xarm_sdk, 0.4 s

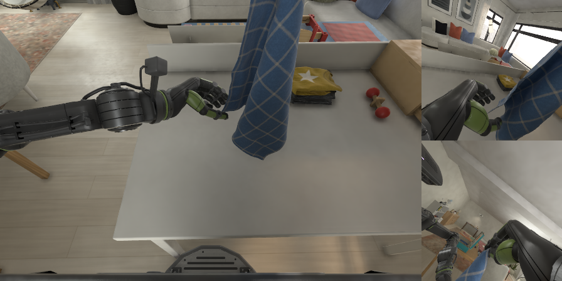R 426 -95 1331, -8 79 -61, -7 61 79, 0, tips 13 43 124, 22 47 125, 4 50 127, -13 47 122, -28 49 109. L 433 -29 1048, -4 -87 -50, -100 5 0, 40, tips 15 -19 124, 21 -75 125, 4 -74 125, -13 -75 122, -28 -77 109. Base. Head 0 54. Camera 96 -1 1376, 59 0 -81, 0 -100 0
right.set_servo_cartesian([425.9, -95.5, 1330.6, 127.8, 0.4, -174.0])
right.set_gripper_position(0)
right.move_thumb(12.5, 42.7, 123.9)
right.move_index(21.5, 47.0, 124.6)
right.move_middle(3.9, 49.8, 126.7)
right.move_ring(-12.8, 46.5, 121.8)
right.move_little(-27.6, 48.8, 109.2)
left.set_servo_cartesian([433.1, -28.8, 1047.9, 179.9, -60.2, -92.7])
left.set_gripper_position(356)
left.move_thumb(15.1, -19.3, 124.5)
left.move_index(21.3, -74.5, 125.1)
left.move_middle(4.0, -74.4, 125.3)
left.move_ring(-12.9, -75.4, 121.8)
left.move_little(-27.9, -76.7, 108.9)
base.move(0.0, 0.0, 0.0)
head.move(0.0, 53.9)

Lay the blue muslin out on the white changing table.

right.set_servo_cartesian([425.8, -95.7, 1330.8, 127.8, 0.4, -174.0])
right.move_thumb(21.8, 85.6, 96.4)
right.move_index(17.5, 23.6, 111.5)
right.move_middle(5.4, 33.7, 118.0)
left.set_servo_cartesian([433.3, -36.2, 1044.9, 179.9, -60.2, -92.6])
left.set_gripper_position(353)
left.move_thumb(15.4, -19.4, 123.7)
left.move_index(21.3, -75.2, 125.0)
left.move_middle(4.0, -74.7, 125.1)
left.move_ring(-13.0, -75.3, 121.7)
left.move_little(-27.9, -76.6, 108.9)
base.move(0.0, 0.2, 0.0)
